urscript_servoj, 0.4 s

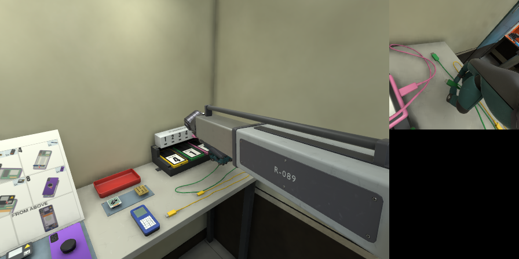R joints 1 82 228 -30 -100 138, 714 -120 797, 17 -9 -98, -72 -69 -6, 0, tips 18 36 104, 19 60 104, 7 33 77, -8 30 69, -17 31 62. Torso joints 594. Base. Camera 54 288 1253, 86 -37 -36, -40 -92 -1
servoj([0.0224, 1.4346, 0.228, -0.5191, -1.7485, 2.4136])
rq_move(255)
set_thumb([0.018, 0.036, 0.104])
set_index([0.019, 0.060, 0.104])
set_middle([0.007, 0.033, 0.077])
set_ring([-0.008, 0.030, 0.069])
set_little([-0.017, 0.031, 0.062])
set_torso([0.594])
set_base([0.000, 0.000, 0.0000])

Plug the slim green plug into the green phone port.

servoj([-0.0131, 1.4340, 0.199, -0.5840, -1.6078, 2.1951])
set_thumb([0.018, 0.037, 0.103])
set_index([0.019, 0.057, 0.103])
set_middle([0.007, 0.033, 0.076])
set_ring([-0.008, 0.030, 0.068])
set_little([-0.017, 0.031, 0.063])
